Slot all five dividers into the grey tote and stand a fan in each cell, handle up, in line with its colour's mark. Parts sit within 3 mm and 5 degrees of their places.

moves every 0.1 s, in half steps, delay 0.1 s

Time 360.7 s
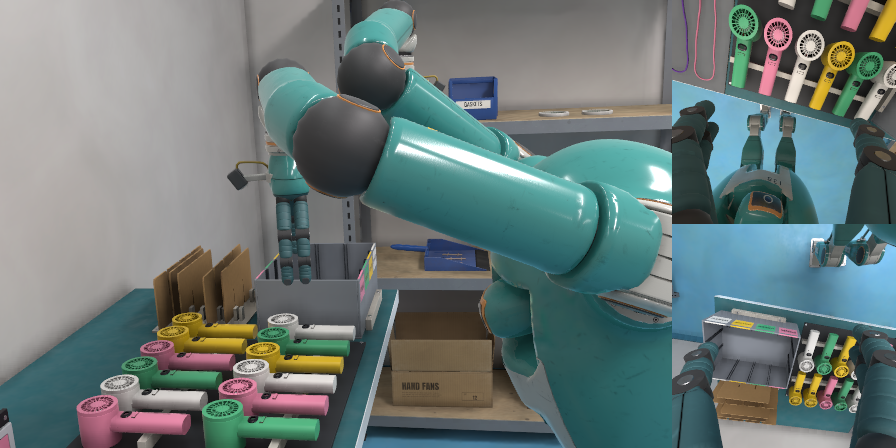C513 R523541565500600500508500400126t500425646i512574647m488574647e509504495 L480564485501600500493500600126t500575645i512426647m488426647e498517413

hold
R500494500e491504506 L500492500
R503480500499500502500e477506515 L502476501499500502500e500492503
R504462501500500503500e474498523 L502458501500500503500e502480504
R504450501500500503500e479488522 L503448500500500503500e509466504
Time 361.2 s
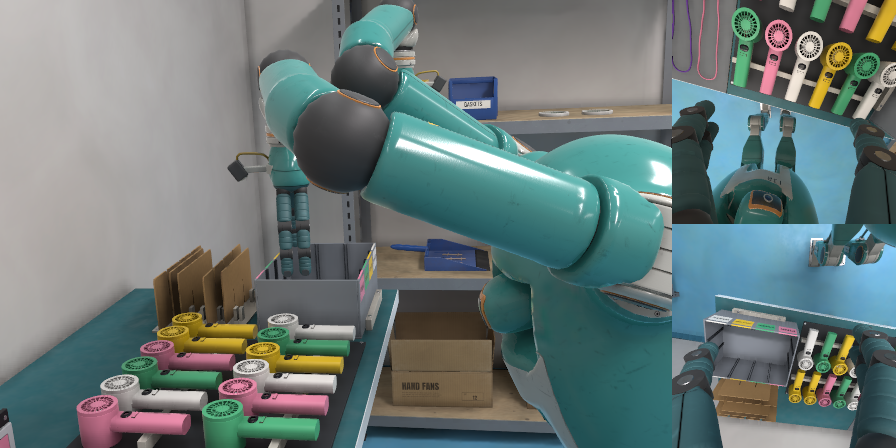C513 R523536565498600500508500400126t500425646i512574647m488574647e505504498 L480559485499600500493500600126t500575645i512426647m488426647e499515414

R504442501e488480523 L503440500e515456506
R502454501e494482518 L503454500e515462506
R500466500e499484512 L502466501e514468505
R500470500e503486507 L499470502e516468504
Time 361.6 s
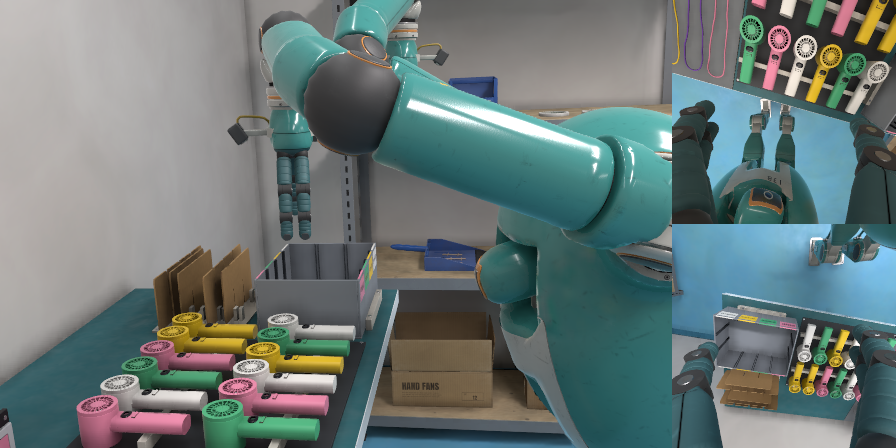C513 R524526565498600500508500400126t500425646i512574647m488574647e504500502 L481548485499600500493500600126t500575645i512426647m488426647e502506415

R500468500e506488509 L498468499e521466505
R497470500e515486503 L498472499e525466506
R493484500501500498500e519492494 L497492500500500497500e521480508
R491500499501500496500e510502493 L493510500501500496500e508500506
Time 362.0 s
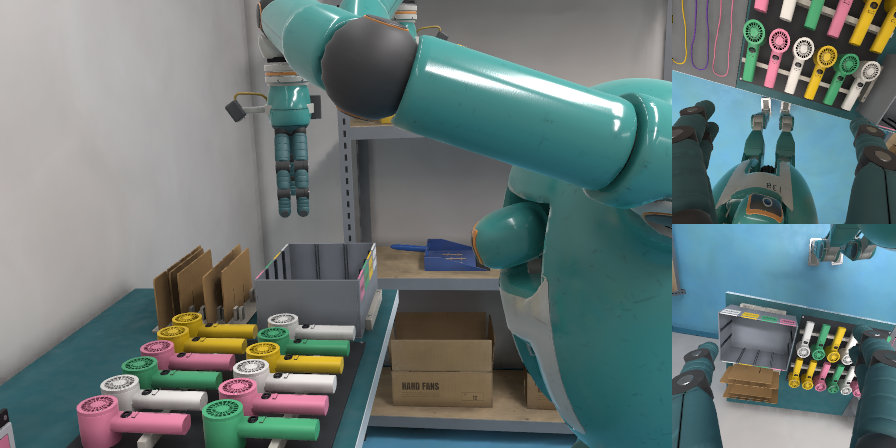C513 R524519565498600500508500400126t500425646i512574647m488574647e507497503 L481542485499600500493500600126t500575645i512426647m488426647e507499417

R493506500 Le497510500
hold
hold
hold
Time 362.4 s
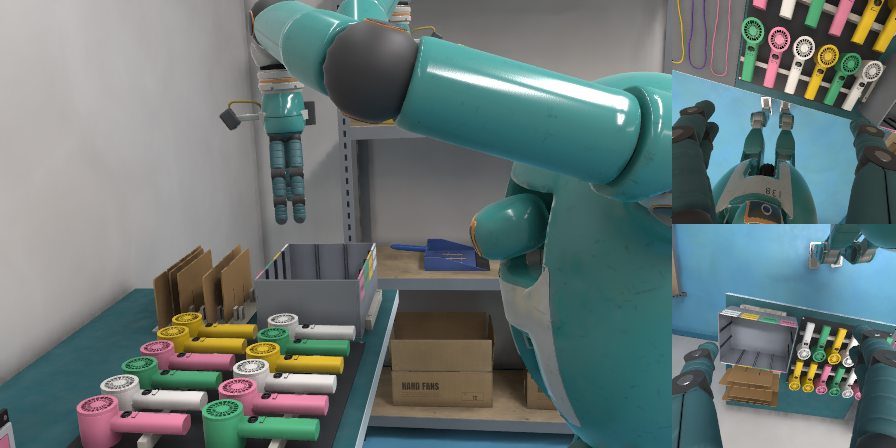C513 R522520565500600500508500400126t500425646i512574647m488574647e507498502 L480544485501600500493500600126t500575645i512426647m488426647e507500417

B500499502
R500500500 B498494513
B496486530
B494479546
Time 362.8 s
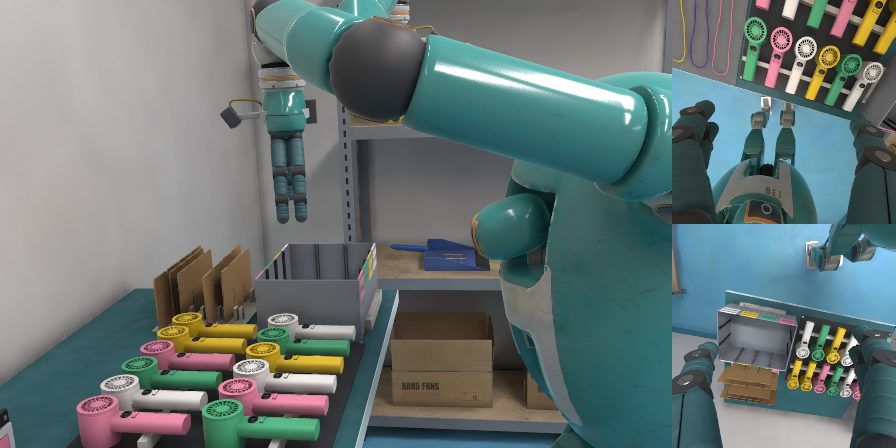C513 R519520564500600501512501401126t500425646i512574647m488574647e506498501 L480544482501600500489500599126t500575645i512426647m488426647e510500416

B493474556
B493472560
L500500500 B493473557
B494478548
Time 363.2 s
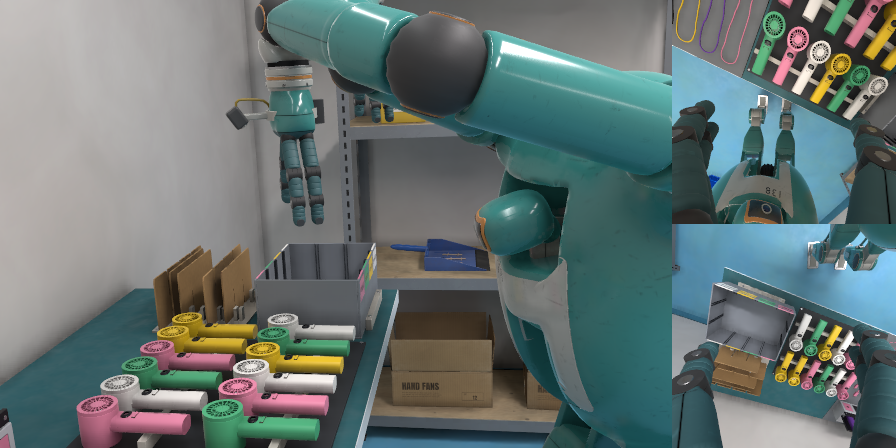C513 R507520564500600500530500404126t500425646i512574647m488574647e505498499 L483544476500600500472500596126t500575645i512426647m488426647e524500415

B496485533
B499494514
hold
hold
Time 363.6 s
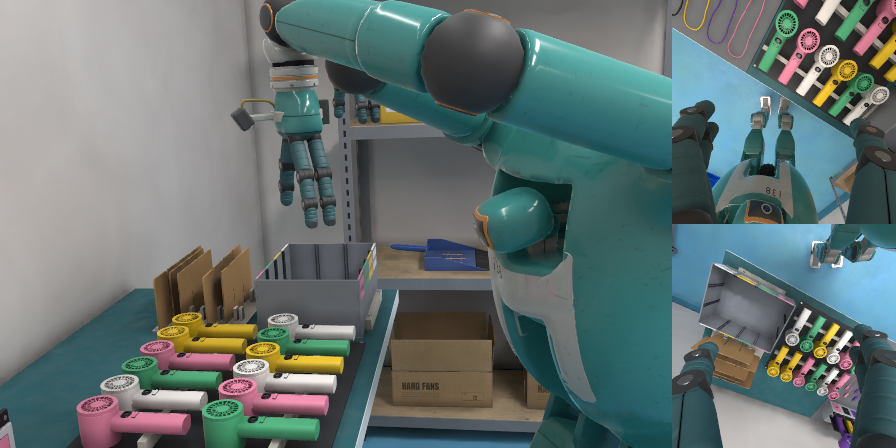C513 R503520562500600500535500406126t500425646i512574647m488574647e505498497 L484544474500600500466500594126t500575645i512426647m488426647e529500415

hold
hold
hold
hold
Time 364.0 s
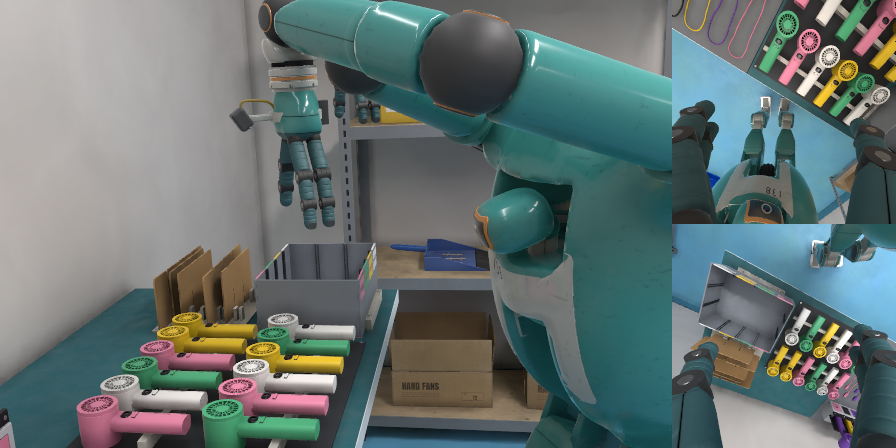C513 R503520562500600500535500406126t500425646i512574647m488574647e505498497 L484544473500600500466500594126t500575645i512426647m488426647e529500415

hold
hold
hold
R502500504
R503498507501498498500
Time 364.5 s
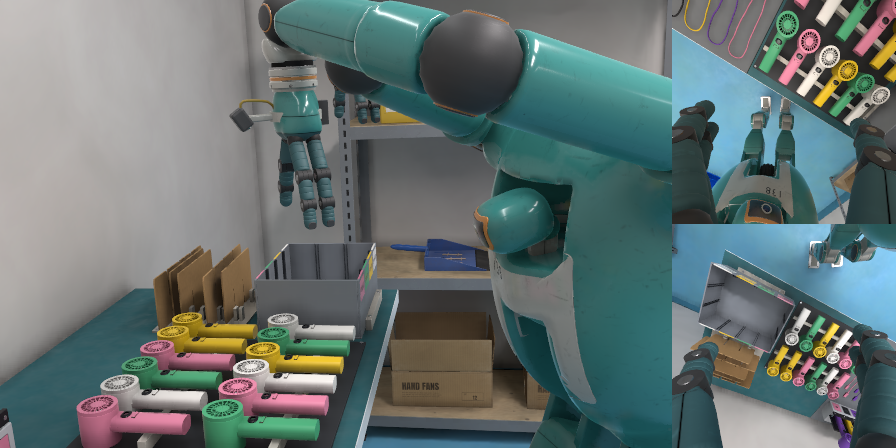C513 R503520562500600500535500406126t500425646i512574647m488574647e505498498 L484544473500600500466500594126t500575645i512426647m488426647e529500415

R503496510504496498500e490506507
R505496511505496496500e487510511
R505498514504498495500e486508512
R506494516505496496500e487506515
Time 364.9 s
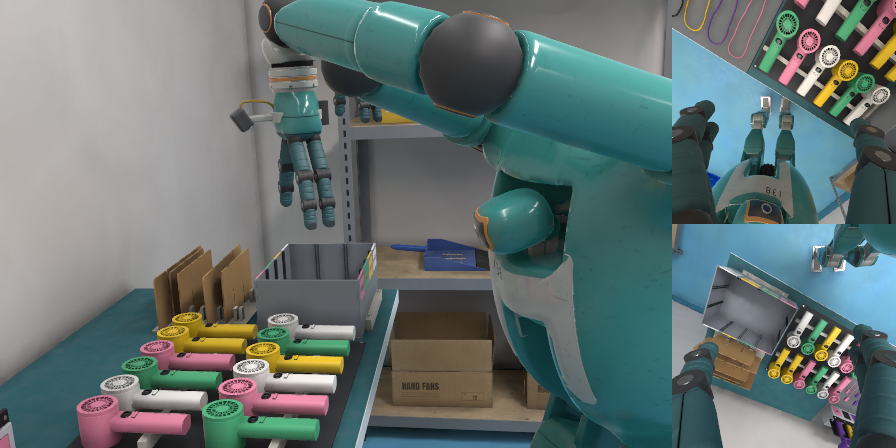C513 R504520564502600503538502407126t500425646i512574647m488574647e503499500 L484543473500600500466500594126t500575645i512426647m488426647e529500415

R507496517506494495500e484512516
R509494521506494495500e483510517
R511492523507494493500e480510520
R512490524509494491500e478514524
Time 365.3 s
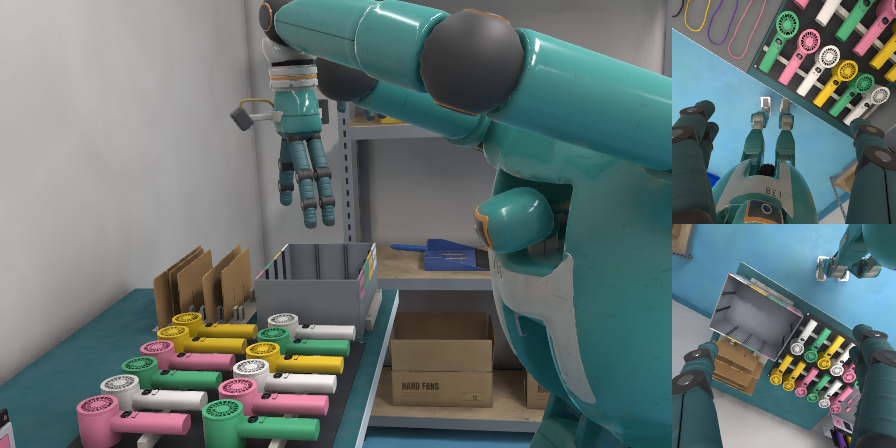C513 R506518569505600508541505409126t500425646i512574647m488574647e499501503 L484544473500600500466500594126t500575645i512426647m488426647e529500415

R514488525507492490500e477516525
R516488526508492489500e477516528
R517488527509492487500e476520530
R520486527511492485500e474522533
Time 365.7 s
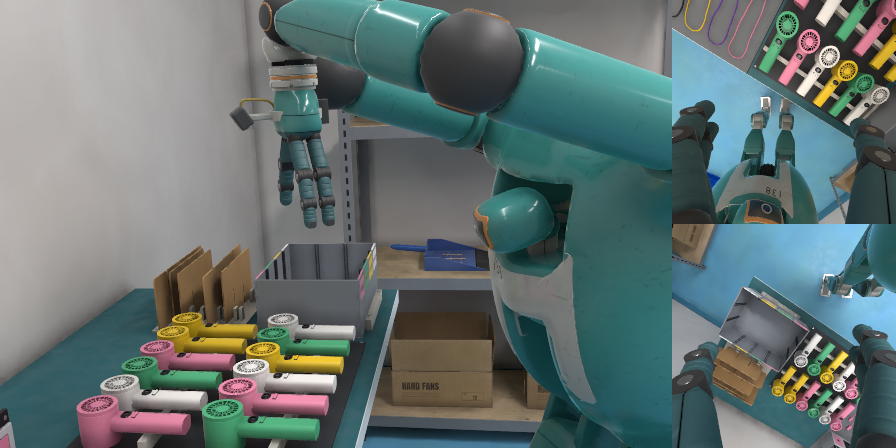C513 R508516574511598513546507412126t500425646i512574647m488574647e495504508 L484543473500600500466500594126t500575645i512426647m488426647e529500415

R521482525509490484500e474522536
R521480525508490481500e475524538
R526476526510492480500e477526542
R528476523511492478500e476530544
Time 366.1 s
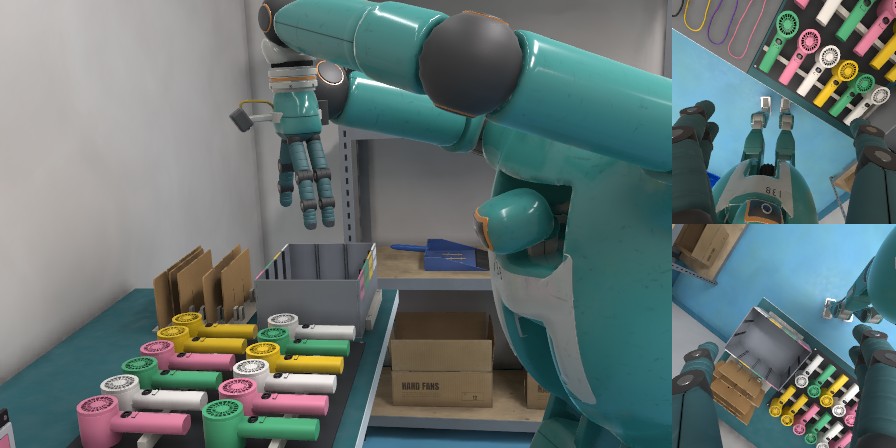C513 R514512581523594523554507416126t500425646i512574647m488574647e488510518 L484543473500600500466500594126t500575645i512426647m488426647e529500415

R528472520510490475500e476532547
R526470516508490471500e477534552
R529466511507494470500e482530556
R529466508505494469500e483534557
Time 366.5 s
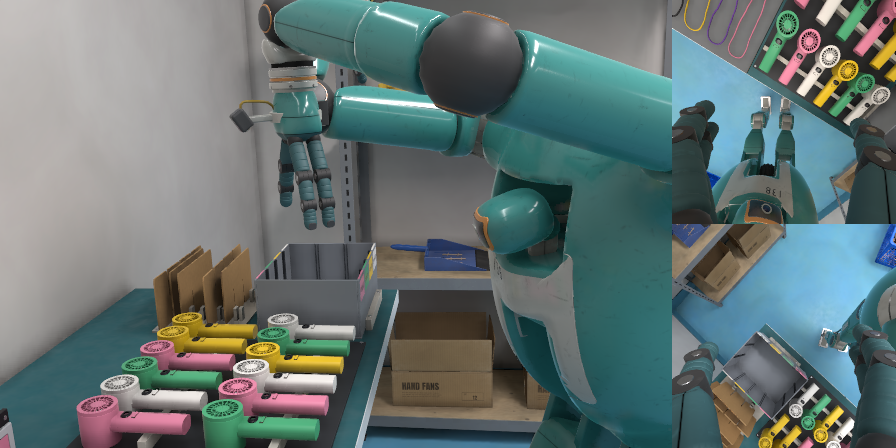C513 R520505585539586532561501421126t500425646i512574647m488574647e483517529 L484543473500600500466500594126t500575645i512426647m488426647e529500415

R528462503505494466500e486534561
R524460495503496465500e486536564
R521460488501498464500e489534566
R517460483499500460500e495536568
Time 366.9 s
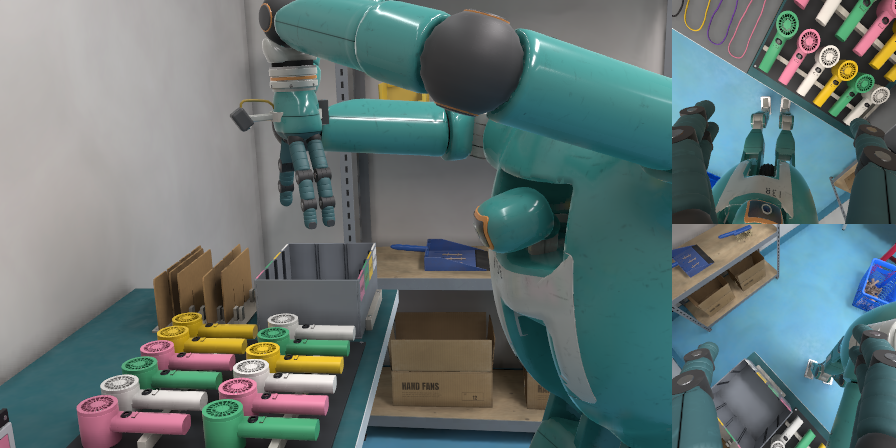C513 R527496586558573536563488423126t500425646i512574647m488574647e480525543 L484544473501600500466500594126t500575645i512426647m488426647e528500415

R515458476498504459500e500534572
R509460470496508458500e505534575
R502464462493510458500e508534577
R496464455492514457500e513530581
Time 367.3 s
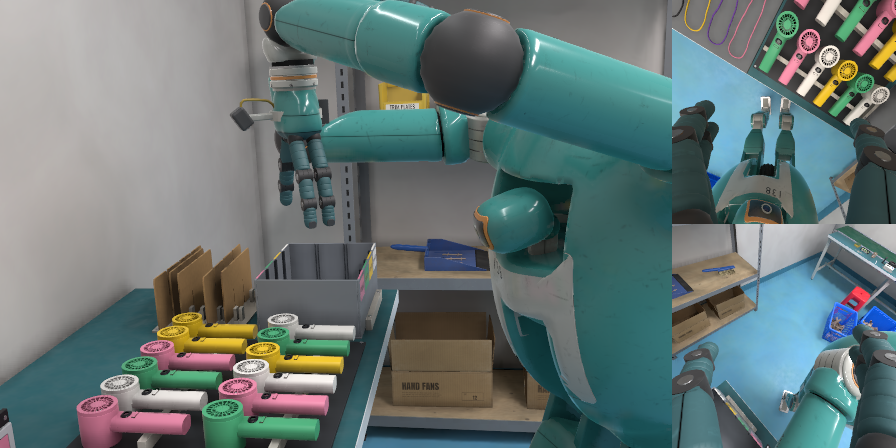C513 R530487580579551533553468421126t500425646i512574647m488574647e481532560 L484544473500600500466500594126t500575645i512426647m488426647e529500415

R487468449490520456500e520530586
R482474443493528455500e527526593
R476482438494534456500e535522599
R471488437496540460500e544514600
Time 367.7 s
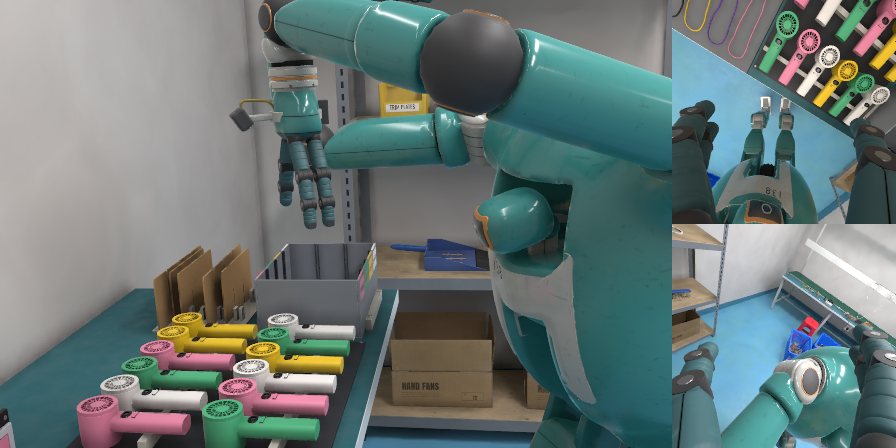C513 R528479568596522516525450417126t500425646i512574647m488574647e487538580 L484544473500600500466500594126t500575645i512426647m488426647e528500415

R470492439501544464500e550502598
R472496440509546467500e558492594
R468502438518548468500e562484589
R464508434528550468500e565472581
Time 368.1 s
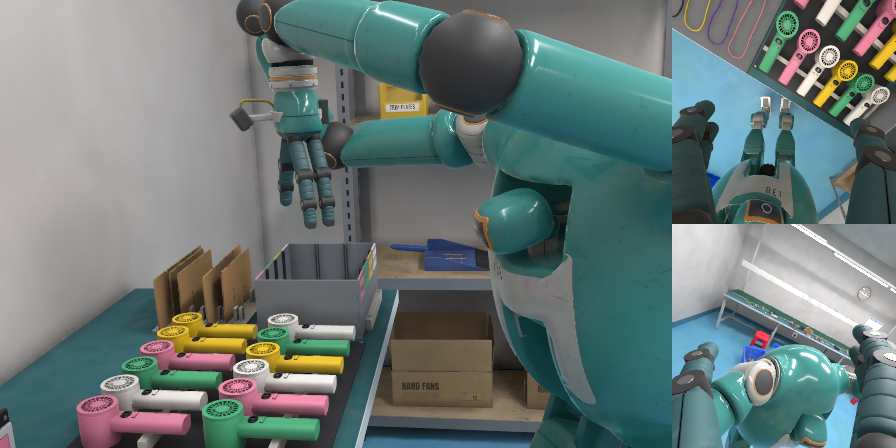C513 R521477553598495483482453414126t500425646i512574647m488574647e499536600 L484543473500600500466500594126t500575645i512426647m488426647e529500415

R453524424543550464500e566464572
R436546412563554454500e570452567
R409586405587556437500e565454554
R399616417595550426500e549462535
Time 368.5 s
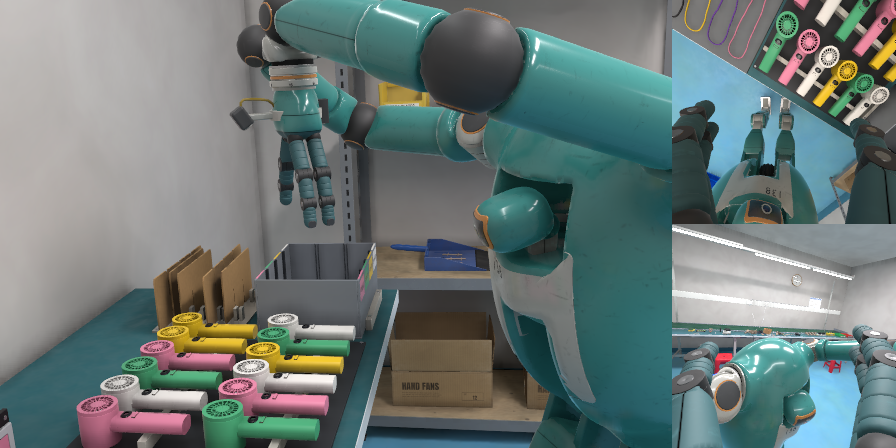C513 R508484534579482441440501420126t500425646i512574647m488574647e513528614 L484544473501600500466500594126t500575645i512426647m488426647e528501415

R409626444589542424500e537472524
R420632464579536424500e524484515
R429628479571534425500e519480508
R441628490567534425500e516484509
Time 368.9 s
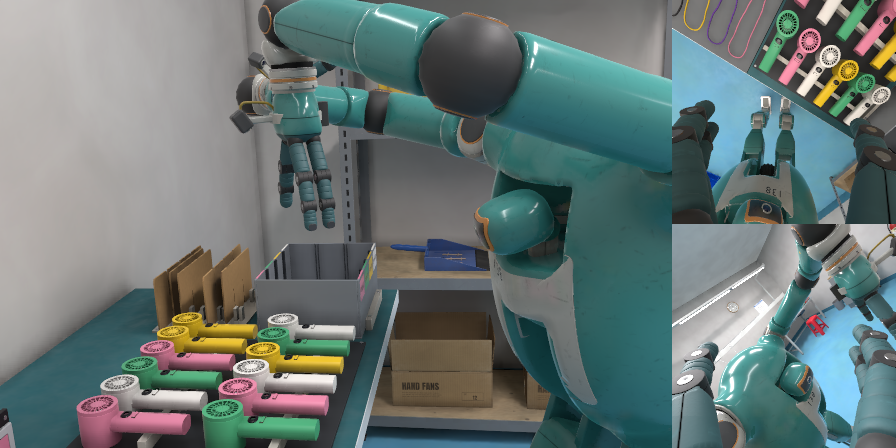C513 R488512521549495413447577465126t500425646i512574647m488574647e519523618 L484544473501600500466500594126t500575645i512426647m488426647e529500415

R448632500562534424500e513488507 Le496506499
R451636507558538423500
R453614510555544431500
R460600508544544443500e507470500
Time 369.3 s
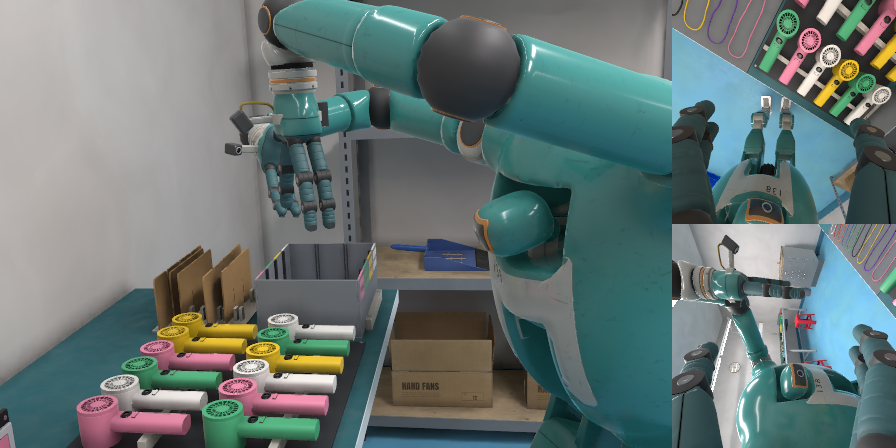C513 R477538520529513405491599511126t500425646i512574647m488574647e521521619 L484543473500600500466500594126t500575645i512426647m488426647e528501415

R463550500529540467500e505460496
R463502493514532491500e510458497
R468476489505524506500e511462498
R474464488501520513500e514462498
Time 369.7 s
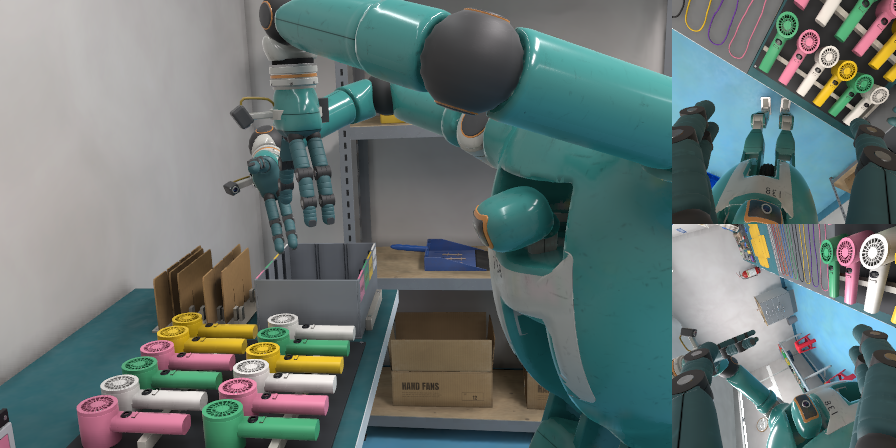C513 R467551520505530405526592530126t500425646i512574647m488574647e523512618 L484544473501600500466500594126t500575645i512426647m488426647e528501415

R473450493498520516500
R475458497498522513500
R475452504497522515500
R477454508495522514500
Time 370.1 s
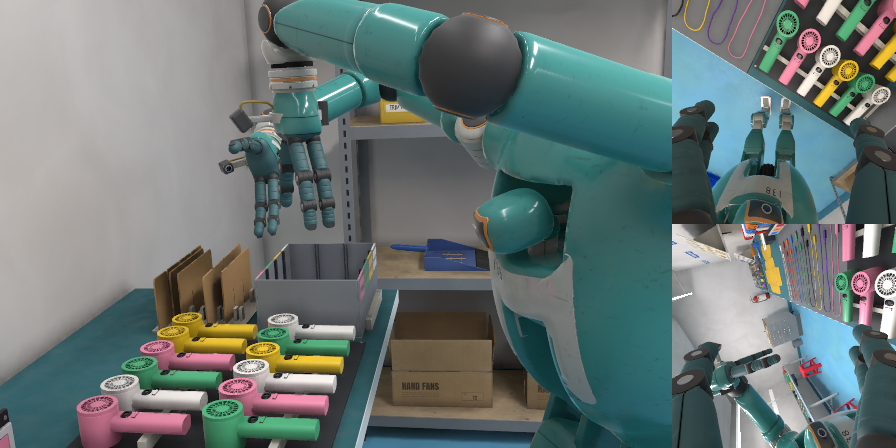C513 R460541518487528405520595525126t500425646i512574647m488574647e527506619 L484543473500600500466500594126t500575645i512426647m488426647e528500415

R477456511493524513500e528480505
R478458516495524511500e529492511
R480458520493524510500e531498512
R481458523490528510500e534502515
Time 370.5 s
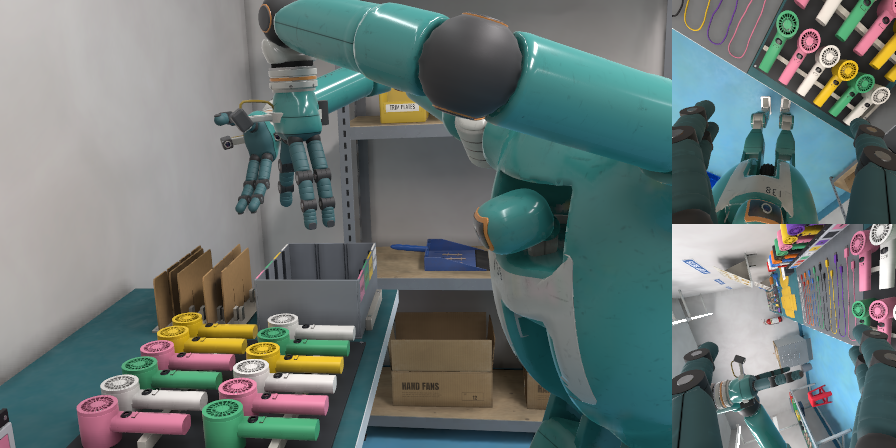C513 R456531521469523408516597519126t500425646i512574647m488574647e534503621 L484543473500600500466500594126t500575645i512426647m488426647e529500415

R484466526490526507500e531506512
R487466525491524506500e531508512
R488472526490524503500e528514513
R492472524488522503500e528518513
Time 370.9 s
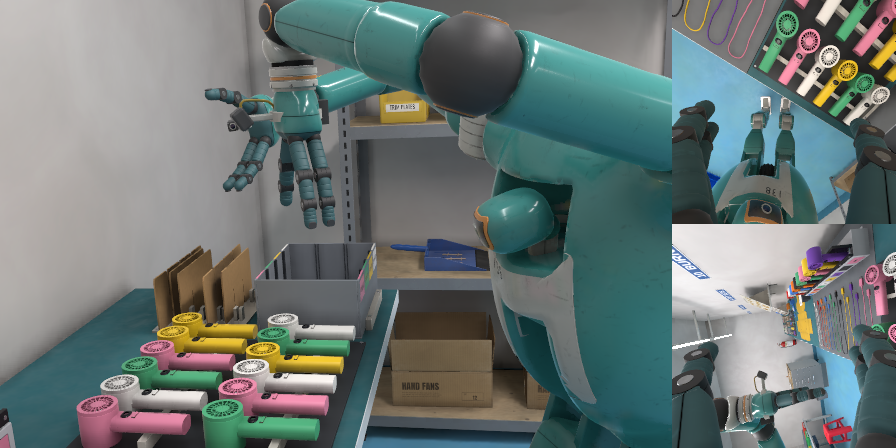C513 R451524527450515415514599509126t500425646i512574647m488574647e540505623 L484544473501600500466500594126t500575645i512426647m488426647e528500415

R494478525487522501500e525522513
R491486526485522497500
R487482528481526492500
R473492537475534477500
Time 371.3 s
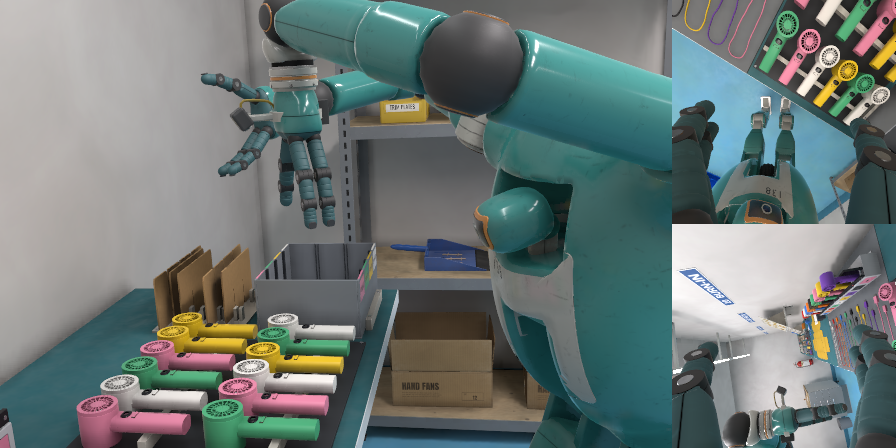C513 R449518533436507424515599496126t500425646i512574647m488574647e545511626 L484543473500600500466500594126t500575645i512426647m488426647e529500415

R462500546468540462500e503514502
R458510548468542452500e496502499
R462520546469538448500e489490495
R471526541471534447500e487484493
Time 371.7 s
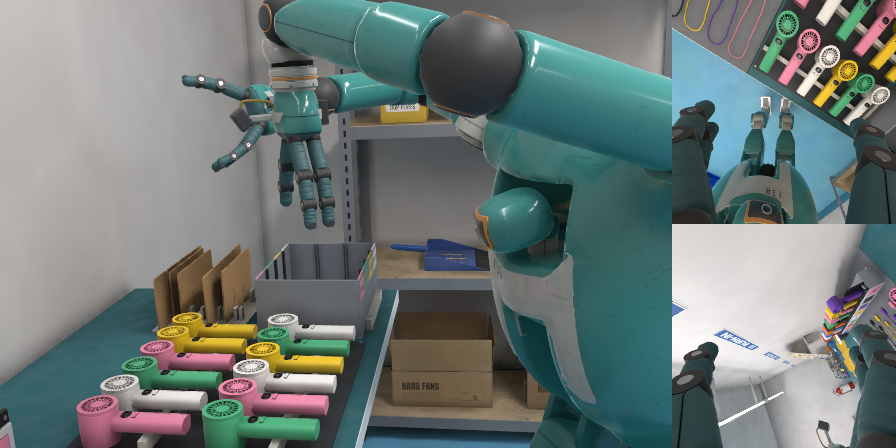C513 R441519543419514443538586467126t500425646i512574647m488574647e545511626 L484544473500600500466500594126t500575645i512426647m488426647e528500415

R478532534473534448500
R488534526473530448500
R498536520476528448500
R506538512476526448500
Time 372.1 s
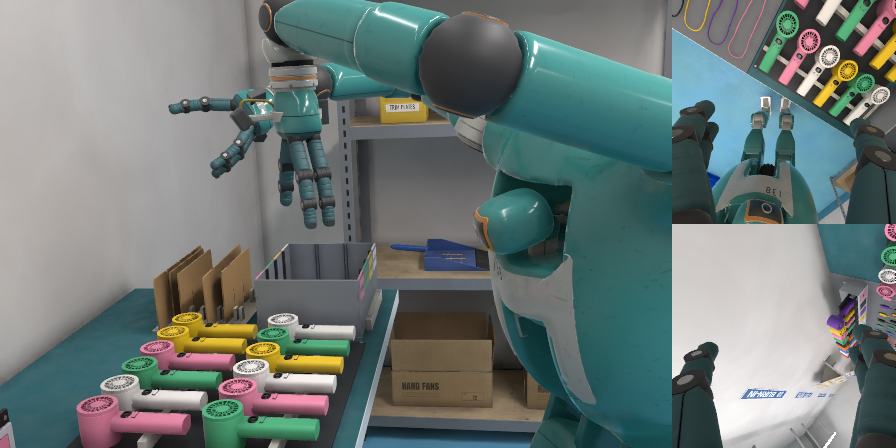C513 R436527551418538458557556440126t500425646i512574647m488574647e541508624 L484543473500600500466500594126t500575645i512426647m488426647e528500415

R515536503477524449500e483478490
R524534498480520449500
R531534491480518449500
R538528485482516450500
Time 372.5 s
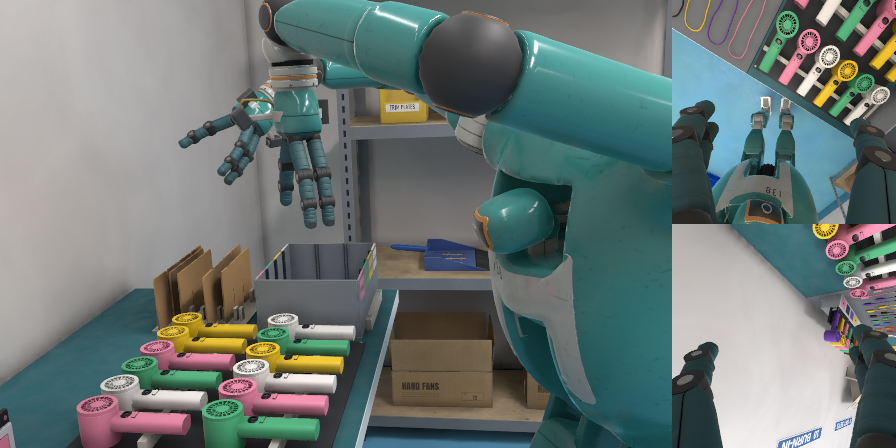C513 R440535552429560463561526425126t500425646i512574647m488574647e538505623 L484543473500600500466500594126t500575645i512426647m488426647e528500415

R543526482482516450500
R547522480483514448500
R552518479486514448500
R554514480487516446500
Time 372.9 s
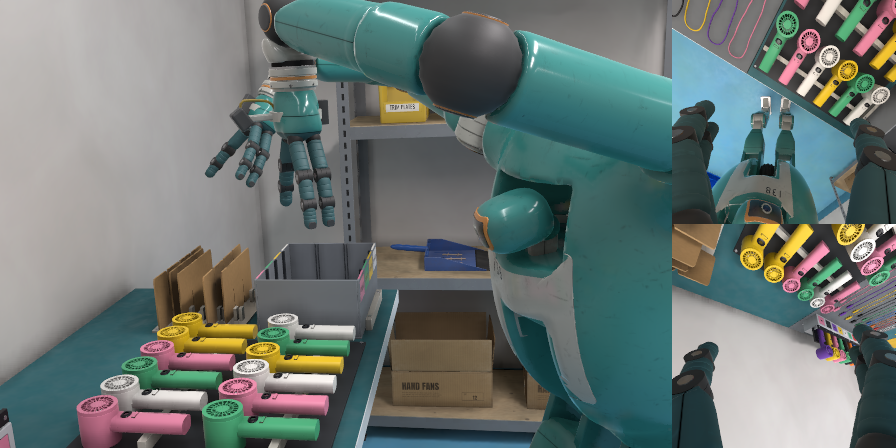C513 R451542547455580460553488416126t500425646i512574647m488574647e533504621 L484544473500600500466500594126t500575645i512426647m488426647e528500415

R554512483489520443500
R549510491494526444500
R535510503498530452500
R518512513505532462500
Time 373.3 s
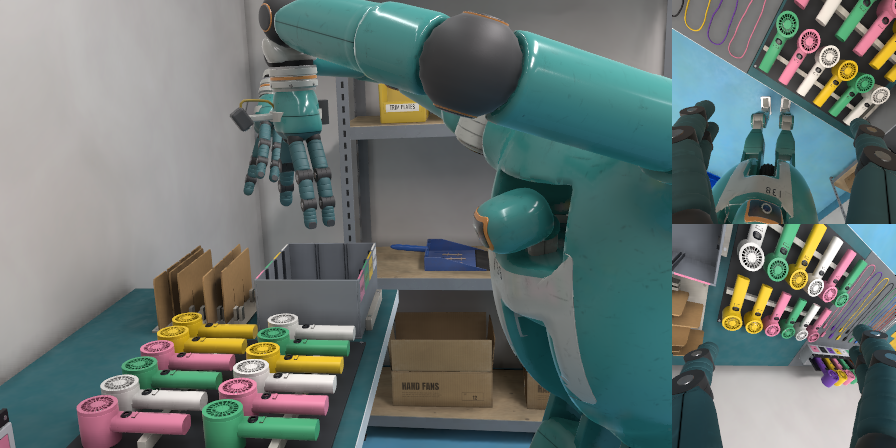C513 R464545544484590460527465410126t500425646i512574647m488574647e528502618 L484544473500600500466500594126t500575645i512426647m488426647e528500415

R505514521508534471500
R495514524511534478500
R490514527514532483500
R486514529514532488500
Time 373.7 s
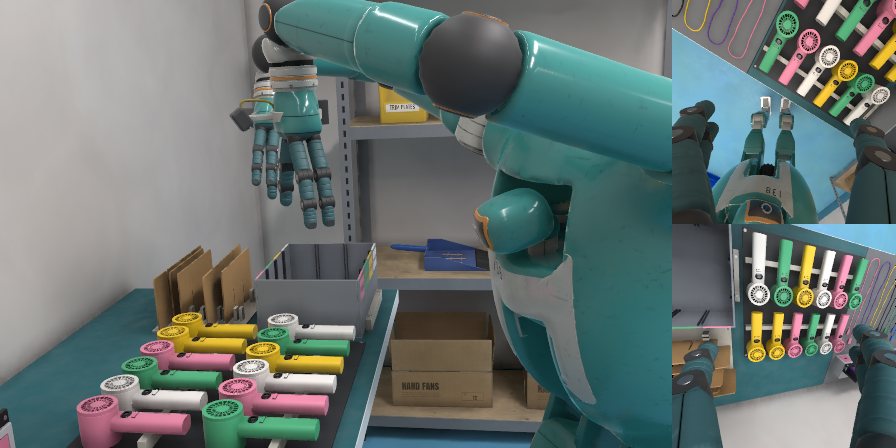C513 R464548549495595469495469405126t500425646i512574647m488574647e524502616 L484543473500600500466500594126t500575645i512426647m488426647e528500415

R483514530514532491500
R483512530515530493500
R483510530515528496500
R485510528514526498500
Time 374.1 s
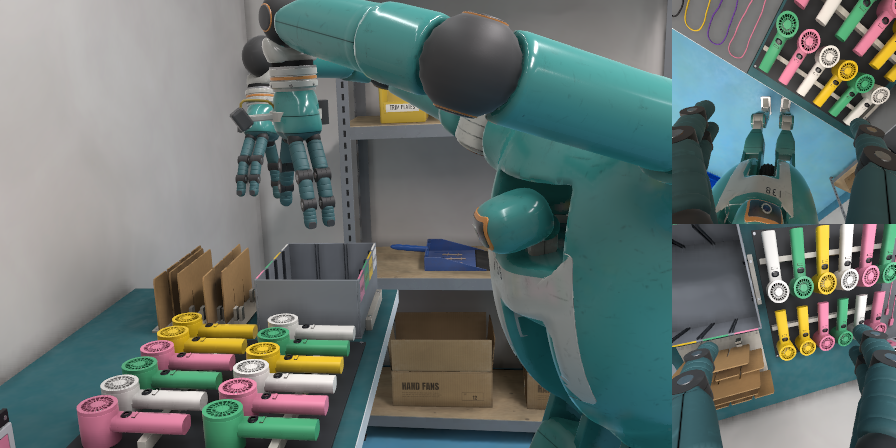C513 R461551556495598480471480406126t500425646i512574647m488574647e522502615 L484544473500600500466500594126t500575645i512426647m488426647e528500415

R484508526513524499500
R484508526512524501500
R487506525510522500500
R489506522510520500500
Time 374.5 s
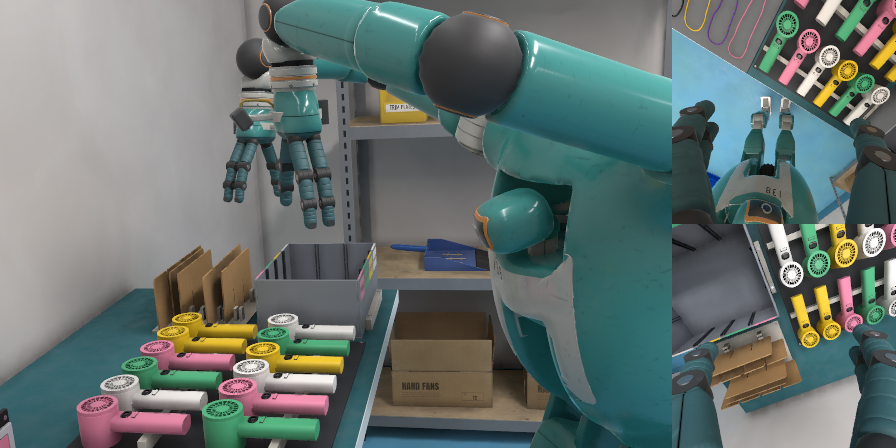C513 R458553561493599490455488411126t500425646i512574647m488574647e521502614 L484544473500600500466500594126t500575645i512426647m488426647e528500415

R489504519509518501500
R490502517508516503500
R491502516506512502500
R493502513504510501500
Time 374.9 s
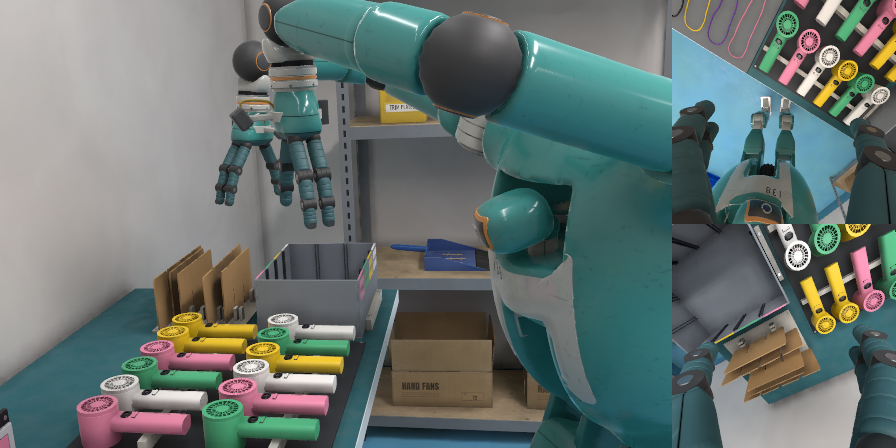C513 R455554567491600498442493419126t500425646i512574647m488574647e520502613 L484544473500600500466500594126t500575645i512426647m488426647e528500415

R494502508504508501500
R495502506504506501500
R496500505503504500500
R500500503
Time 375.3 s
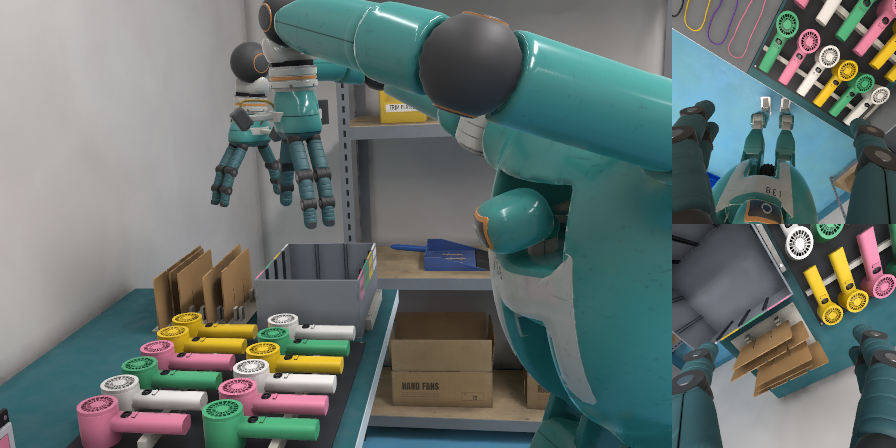C513 R454554569491600501438495422126t500425646i512574647m488574647e519502613 L484544473500600500466500594126t500575645i512426647m488426647e528500415

hold
R500500500
hold
hold
R492504501499506502500t500507500i500494500m500494500 L502500497
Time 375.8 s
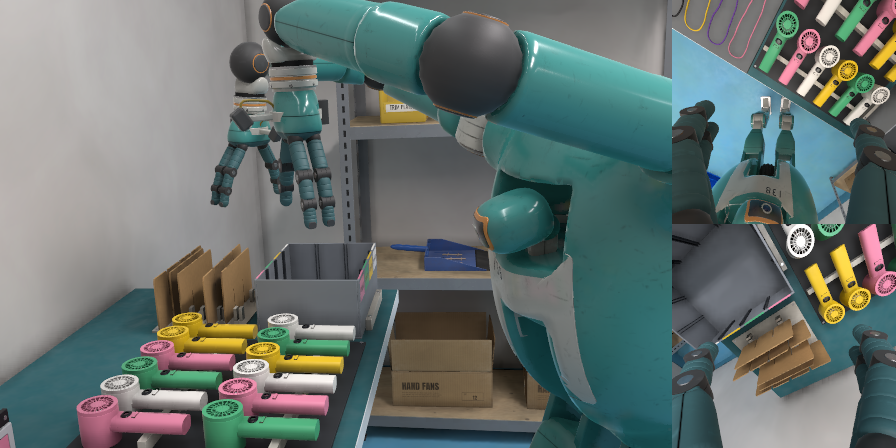C513 R454554569491600502437496422126t500425646i512574647m488574647e519502613 L484544473500600500466500594126t500575645i512426647m488426647e528500415

R485506504499510502500t500512500i500488500m500488500 L506500492
R478510504499512502500t500511500 L510500483
R472512502499516502500t500509499i500489499m500489499 L513500475
R468512504499518502500t500507500i500489500m500489500 L519500467
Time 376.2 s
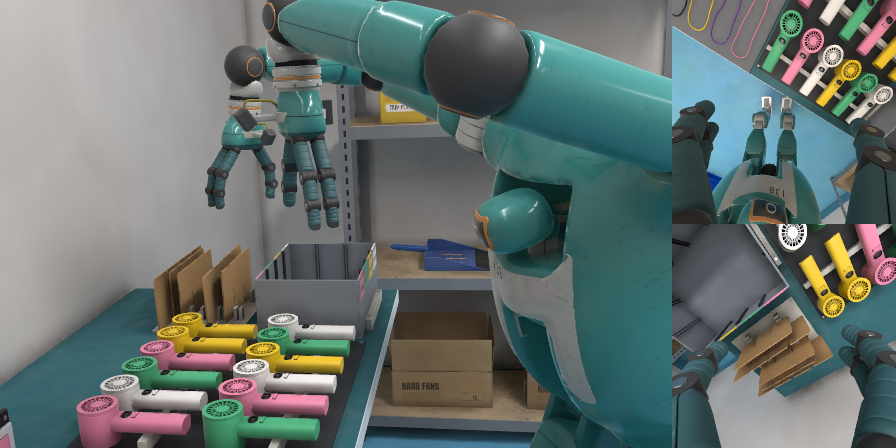C513 R449556569490600501430494429106t500437646i512561647m488561647e517502611 L486544470500600500466500594126t500575645i512426647m488426647e530501411

R469512505498518503500t500506500i500489500m500489500 L522500462
R471512506498518503500t500506500i500488500m500488500 L526500454
R471512506498518503500t500506500i500488500m500489500 L530502448
R470512503498518503500t500507500i500488500m500488500 L534500443
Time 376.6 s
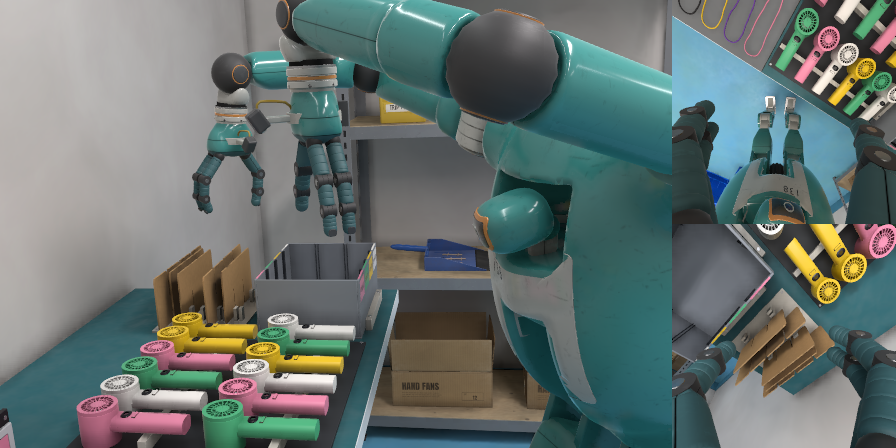C513 R442559571489599501421492439085t500445646i512547647m488548647e513503609 L492544460500600500466500594126t500575645i512426647m488426647e534501400

R468514504499516502500t500508500i500488500m500488500 L536500440
R469514505499516502500t500509500i500488500m500488500 L537500435
R469512505498518503500t500509500i500488500m500488500 L539500432
R469512505498518503500t500509500i500488500m500488500 L541500429e553500440
